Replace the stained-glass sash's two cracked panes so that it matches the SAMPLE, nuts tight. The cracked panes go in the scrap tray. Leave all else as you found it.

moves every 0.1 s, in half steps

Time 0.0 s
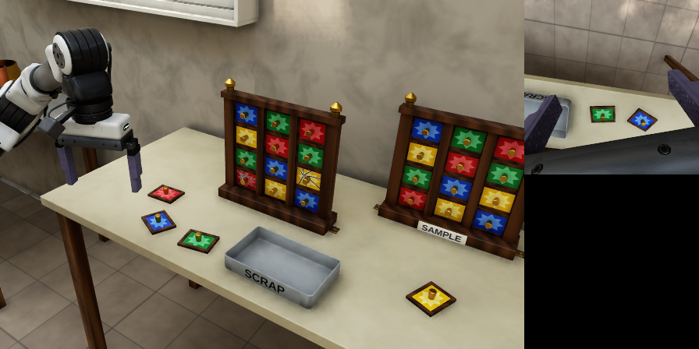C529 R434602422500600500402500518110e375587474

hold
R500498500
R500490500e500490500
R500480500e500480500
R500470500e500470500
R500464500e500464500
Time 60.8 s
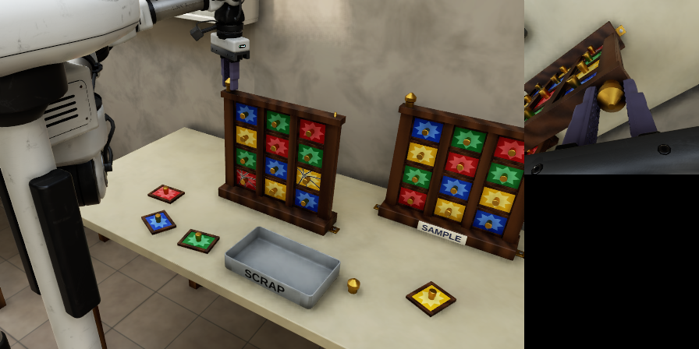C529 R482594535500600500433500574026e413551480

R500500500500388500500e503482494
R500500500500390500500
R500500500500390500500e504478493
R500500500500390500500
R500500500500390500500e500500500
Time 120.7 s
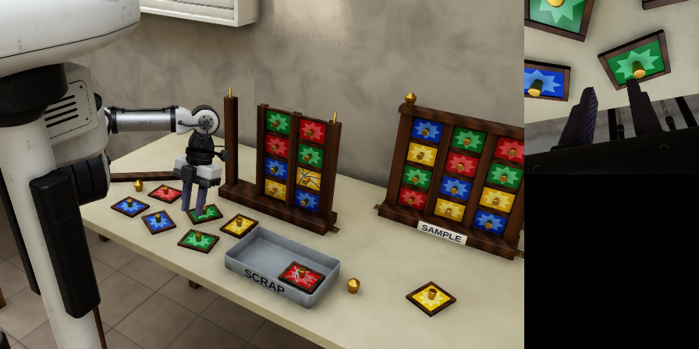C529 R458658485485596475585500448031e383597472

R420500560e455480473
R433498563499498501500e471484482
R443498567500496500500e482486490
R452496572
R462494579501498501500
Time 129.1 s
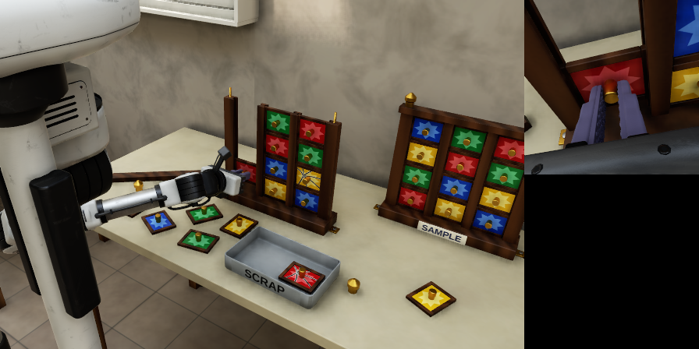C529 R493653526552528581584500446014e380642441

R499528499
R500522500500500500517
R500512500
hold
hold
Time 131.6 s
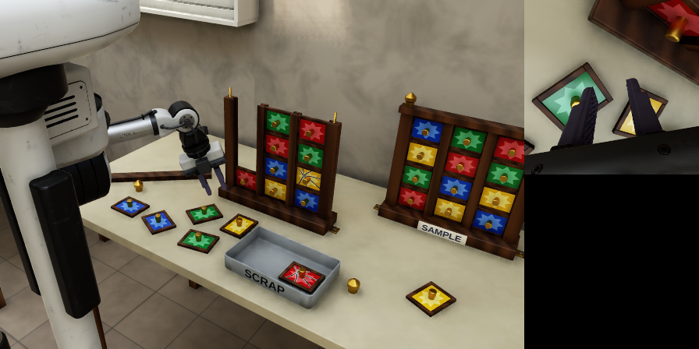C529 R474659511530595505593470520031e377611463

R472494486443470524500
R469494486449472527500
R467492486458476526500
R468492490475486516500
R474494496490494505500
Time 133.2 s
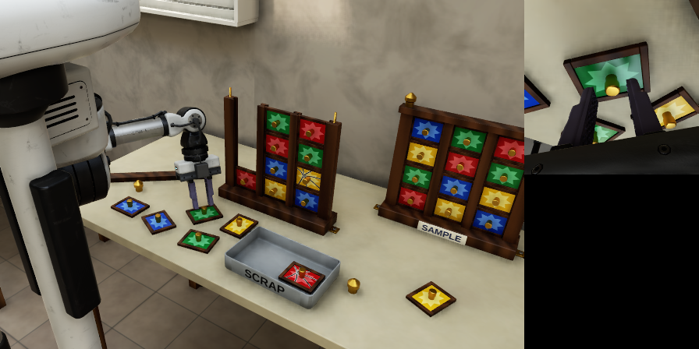C529 R466669505513596474589500545031e384611468

R503520494
R501510496
R501504499
hold
R500500500500502500469
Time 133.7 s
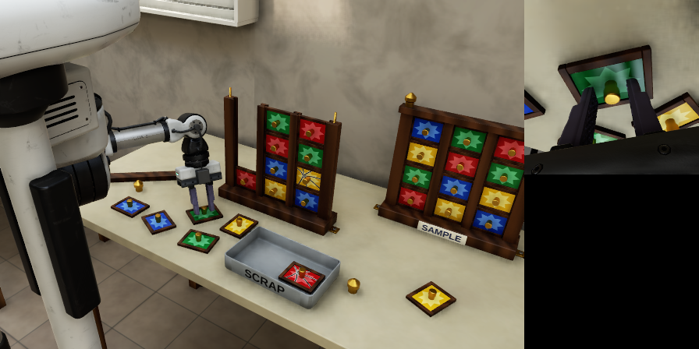C529 R466671504514596474589500545031e384612468

hold
hold
hold
hold
hold
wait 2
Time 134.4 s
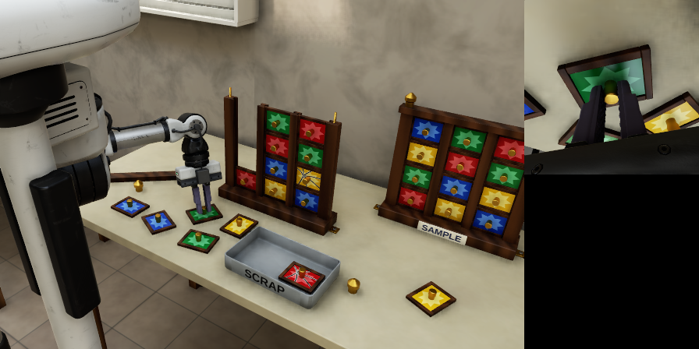C529 R466671504513596474590500544014e384612468

R500486500
R500470500
R503444503507504495500e489472503
R510422507516508491500e480462501
R519414512532518483500
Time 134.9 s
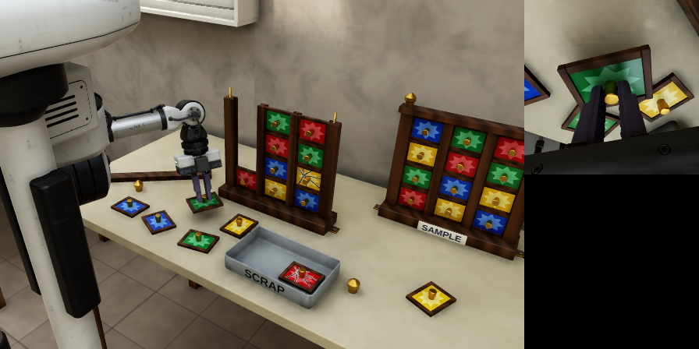C529 R467660505516597479591494542014e382607468

R526414516545526473500
R526416518554530473500
R526416518558530477500
R528414517560530481500e469486478
R528414517562530485500e472484480
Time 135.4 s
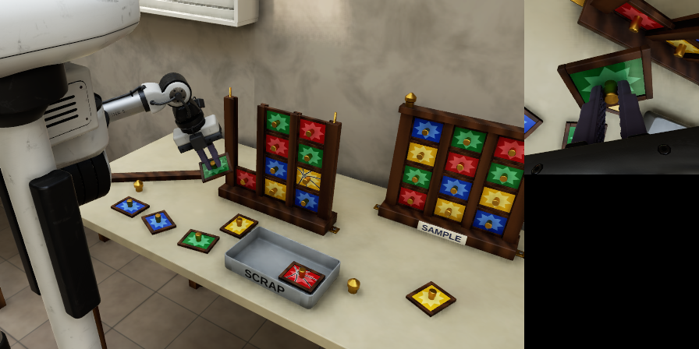C529 R474636510536591520592462504014e372603462

R526412518563528489500e478488483
R526412518563524492500e481490485
R526410518566520495500
R525410517568518499500
R524408516568516502500
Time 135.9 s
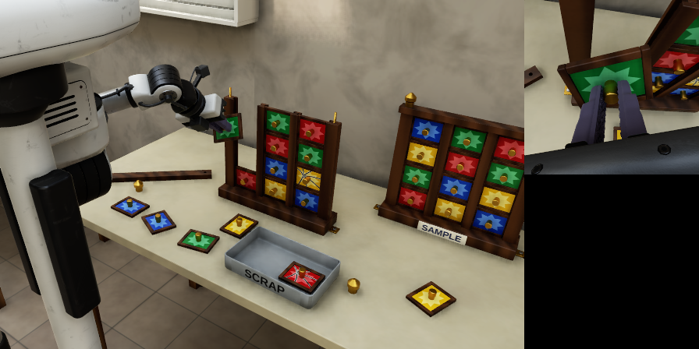C529 R481612514550563560587469460014e368600459

R523408513565512505500
R525410514561508507500
R525418517553504507500
R529444531536502505500
R532472542518502500500
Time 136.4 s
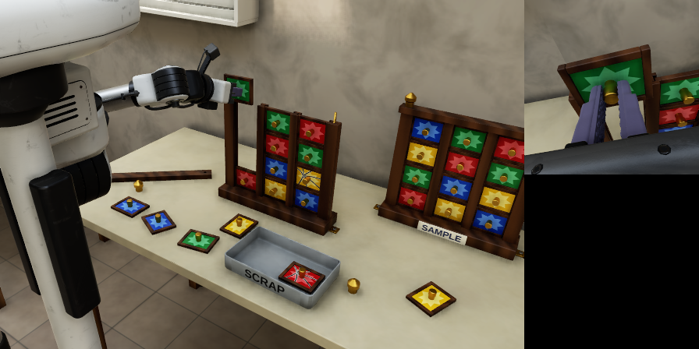C529 R488590520552530580584499446014e371595463

R526494540507500501500
R518504527
R509504514
hold
R500500500
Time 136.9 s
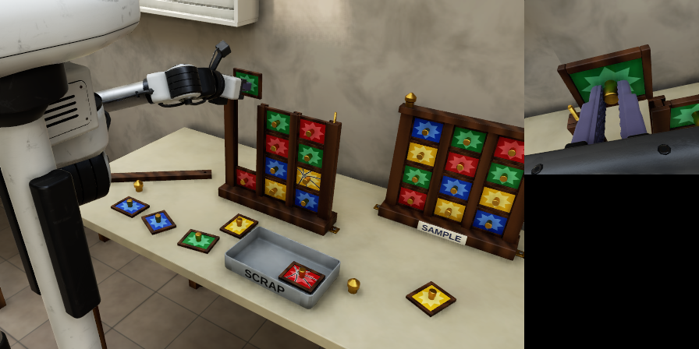C529 R493589526552528581584501446014e375595467

hold
R500500500
R500506500
R500510500
R500514500
R500514500
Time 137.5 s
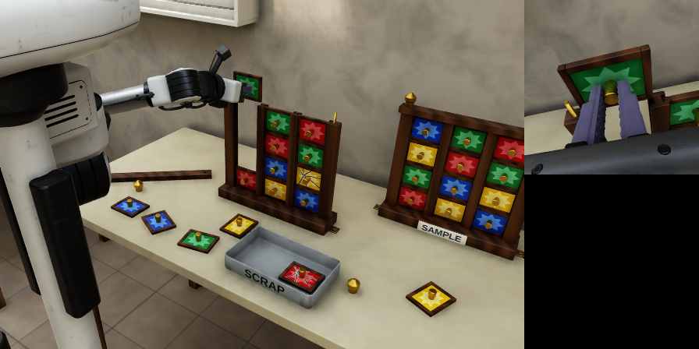C529 R493592526552528581584501446014e375596467

R500514500
R499512499
R499508499
R500502500
hold
hold
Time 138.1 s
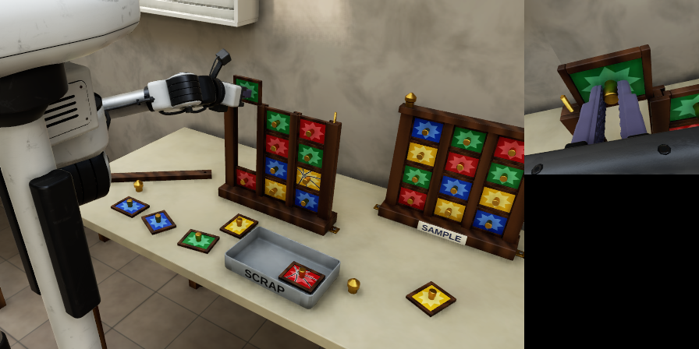C529 R493594526552528581584501446014e375598466

R500512500
R500528500
R500552500
R500576500
R500592500e498572472
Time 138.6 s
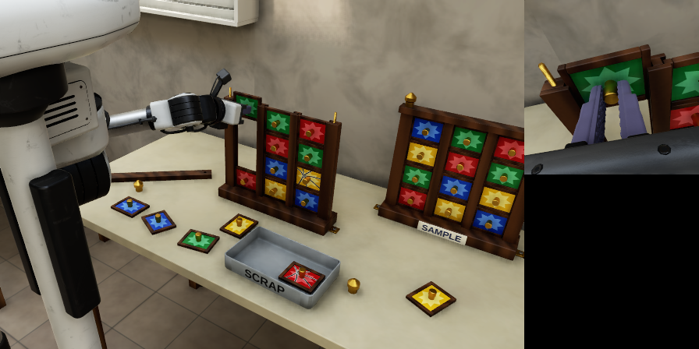C529 R493605526552528581584501446014e375606464

R500600500e500576467
R499602501499500499500e501572463
R500600500
R499590499
R500578497
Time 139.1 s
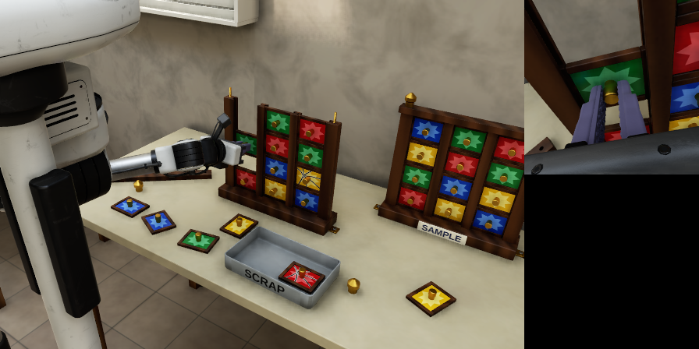C529 R493634526552528581584500446014e375624454

R500556500
R500538500
R499526501
R500518500500500500517
R500510500
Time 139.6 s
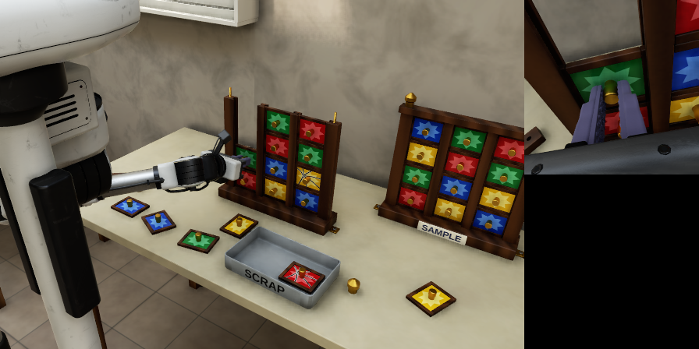C529 R493643526552528581584501445014e376630450

hold
hold
hold
hold
hold
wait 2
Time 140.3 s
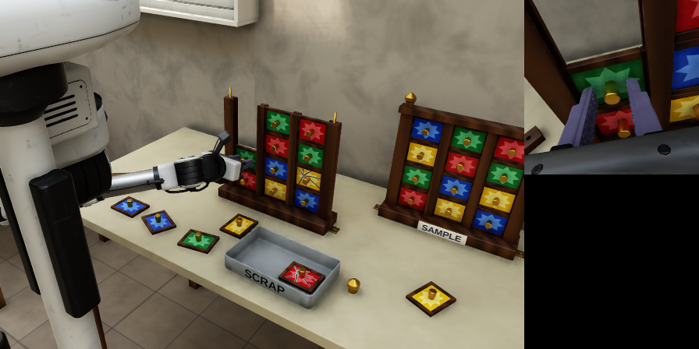C529 R493643526552528581584501446031e376630450

R494496489
R486494477496500499500e485500484
R483496468481498494500
R484502464467496486500
R490508467448492480500
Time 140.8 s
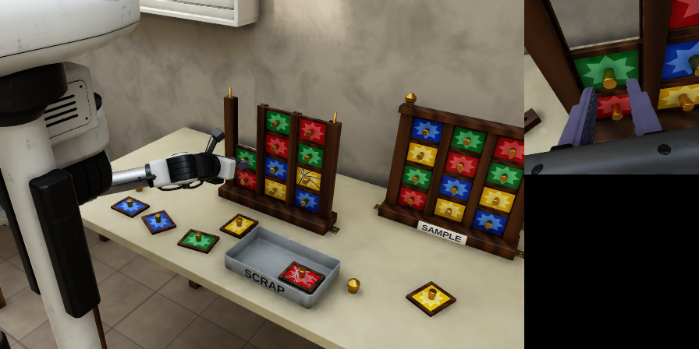C529 R490642521552533578584493447031e372628448

R494514471435486477500
R497516473429482477500
R498518472428478481500e515494522
R498518472428474484500
R498520472430470488500
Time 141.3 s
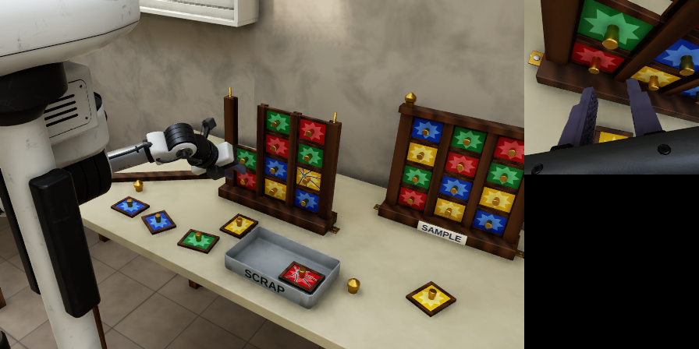C529 R488646512551568553585448486031e375625453

R498520472432466492500
R498520472430464497500
R498518472432462501500
R498516472435458506500
R497516470438456512500
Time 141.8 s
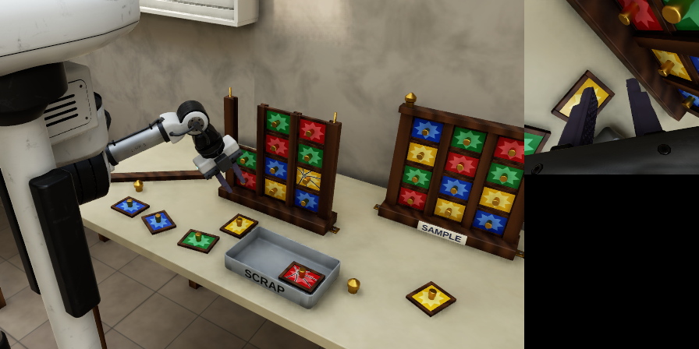C529 R488651504539590517577458548031e385626461

R497514470441456515500
R497514470446456519500e537490531
R495516469452460521500
R497516470468476514500
R500514476488490505500
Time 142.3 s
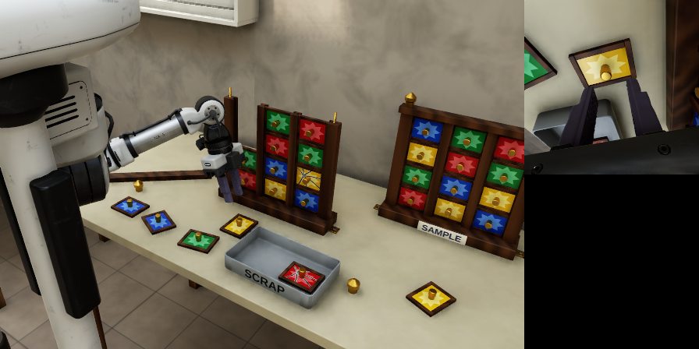C529 R487656496525596484556499583031e395625467

R501508487
R501502496
hold
hold
R501510499
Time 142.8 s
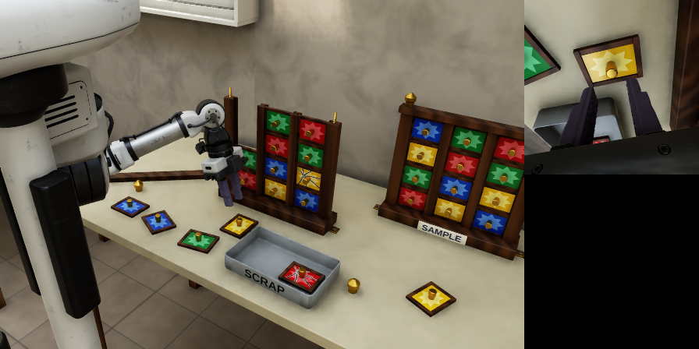C529 R487657494524596484555500584031e394626467

R504522496
R508538494
R512548492
R512548492
R511540494
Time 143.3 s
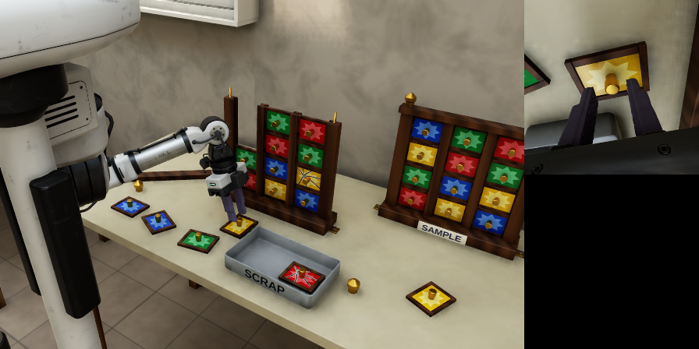C529 R489668492524596484555500584031e396631464

R508528494
R507520495501500499500
hold
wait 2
R500500500500500500469
hold
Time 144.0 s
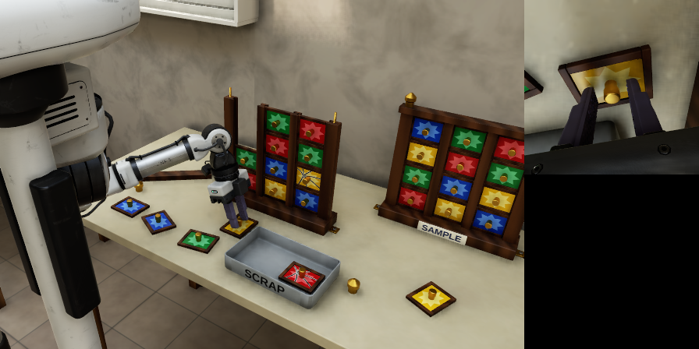C529 R491671491525596484555499584031e396633462

hold
hold
hold
hold
hold
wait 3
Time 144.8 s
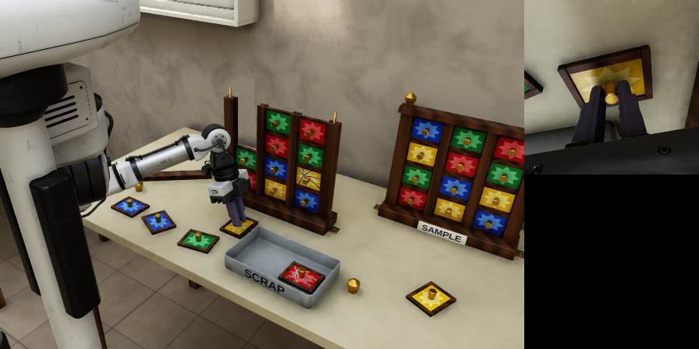C529 R491671491525596484555499584014e396633462

R500486500
R499468501e496482510
R499442504508506497500e491470516
R499420513519516490500
R498412523536530484500
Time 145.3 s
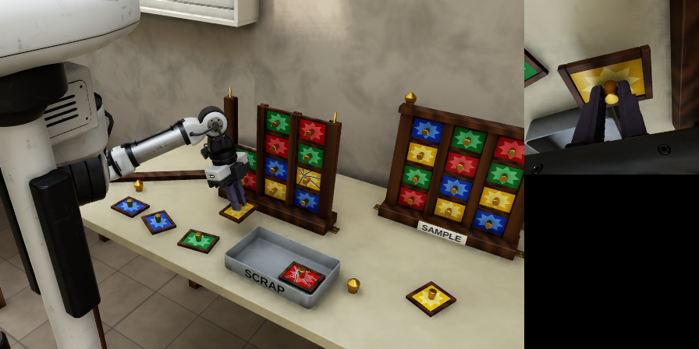C529 R490657493529595492561488578014e394628465

R499414528551542482500
R498416533560546484500
R498416533563546487500
R498416533565544491500e457466491
R498414533566540495500e459464492
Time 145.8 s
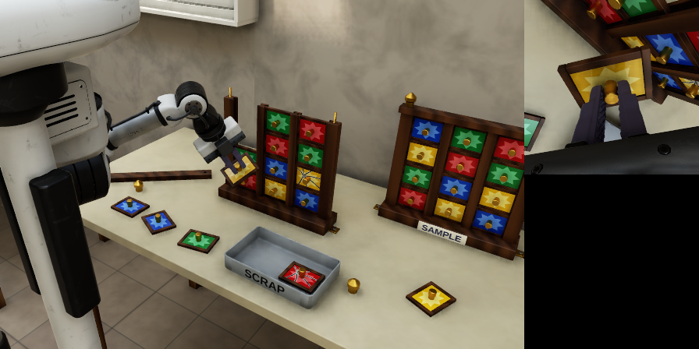C529 R490634502545584530581448526014e384620464

R498414533569538500500e461464492
R498414533570536506500
R496412531571532510500
R495410530573528514500
R495410530572524519500
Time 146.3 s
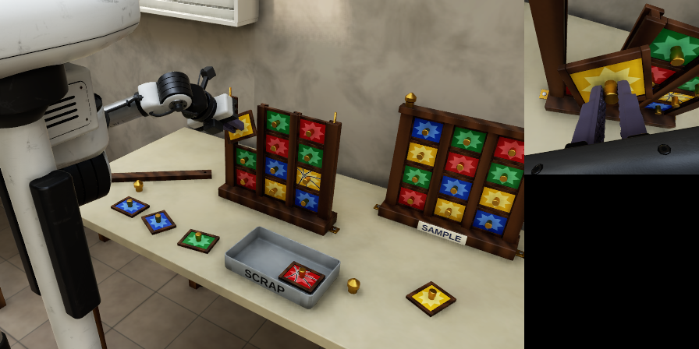C529 R489612510552560561585456471014e375609462

R495412530572520522500
R496412529568516523500
R499418531559510521500
R509442541540504515500
R520470547520502507500
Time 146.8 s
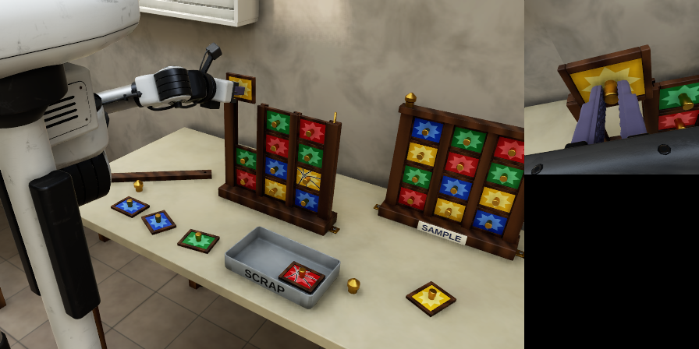C529 R489590519553530580584498446014e371597463

R524492543509500502500
R517502532503500500500
R511504515
R502502504
hold
hold
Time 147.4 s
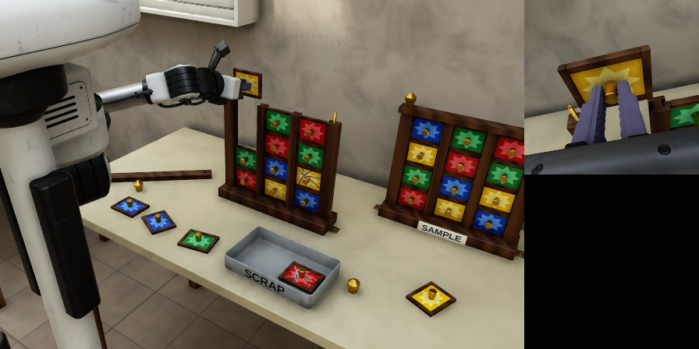C529 R493589526553527581584500445014e375596467

R500504500
R500510500
R500514500
R499516499
R499514499
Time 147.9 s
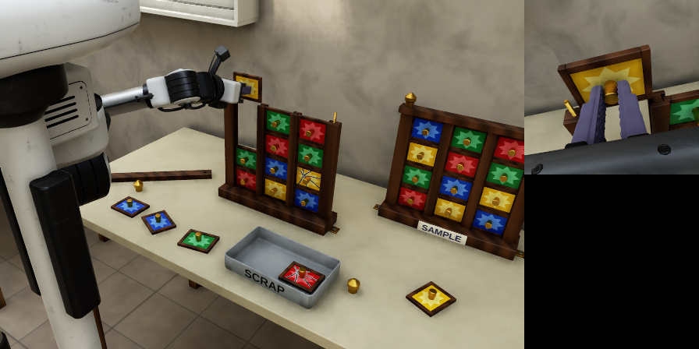C529 R493592526553527581584500445014e375598466

R500512500
hold
hold
R500500500
hold
R500502500
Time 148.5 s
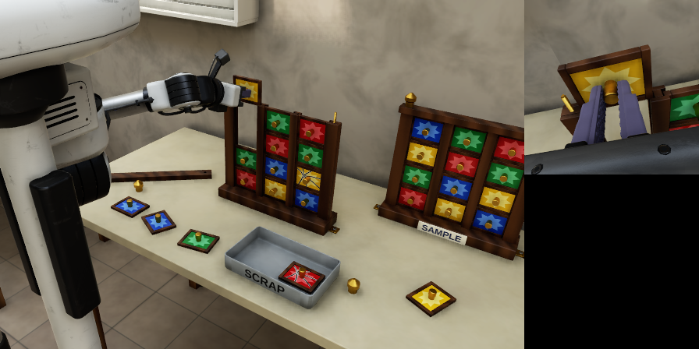C529 R493594526553527581584500445014e375599466

R500510500
R500522500
R500544500
R500566500
R500582500
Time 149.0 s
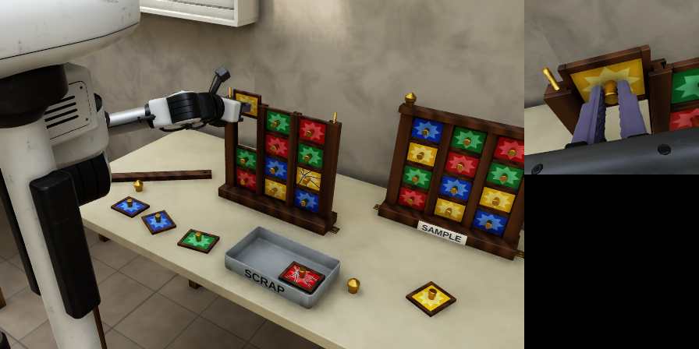C529 R493603526553527581584500445014e375606464

R500588500
R499578499e503556473
R499562499497500500500e504546477
R500544500e503530484
R500530500e501518490
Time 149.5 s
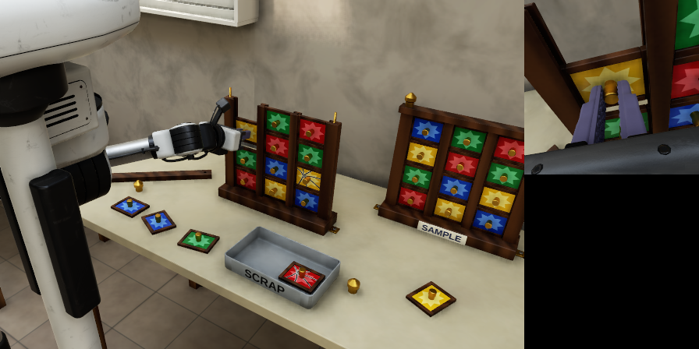C529 R493623526553528580584500445014e375619457

R500524500
R500518500500500500517
R500510500
hold
hold
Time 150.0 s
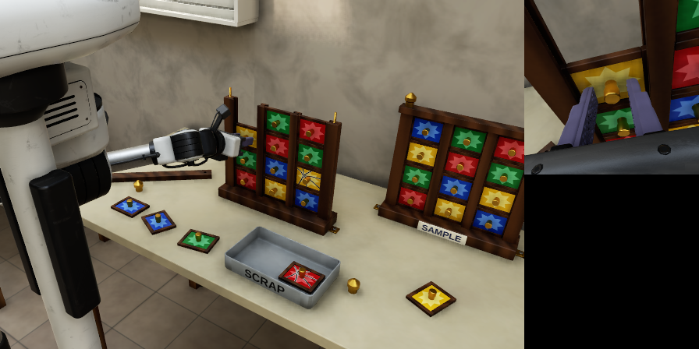C529 R493626526553528580584500445031e375621456

hold
hold
hold
hold
R494496489
R482494478
